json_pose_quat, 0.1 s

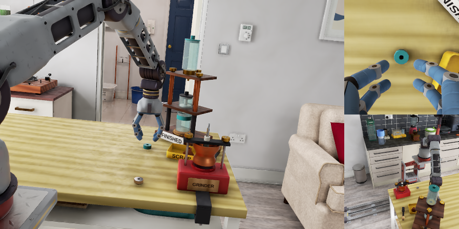R 884 -256 59, 0 -1 -100, 4 -100 1, 38, tips 19 -27 146, 18 27 146, -18 27 147, -18 -27 147. Base. Camera -230 -342 454, 96 0 -26, 3 -100 10
{"arm": {"position": [0.884, -0.256, 0.059], "rotation": [0.003, 1.000, 0.019, 0.000], "gripper": 0.038, "thumb": [0.019, -0.027, 0.146], "index": [0.018, 0.027, 0.146], "middle": [-0.018, 0.027, 0.147], "ring": [-0.018, -0.027, 0.147]}, "base": [0.000, 0.000, 0.000]}

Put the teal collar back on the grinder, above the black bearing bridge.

{"arm": {"position": [0.885, -0.256, 0.047], "rotation": [0.004, 1.000, 0.004, 0.004], "gripper": 0.039, "index": [0.018, 0.028, 0.147]}}
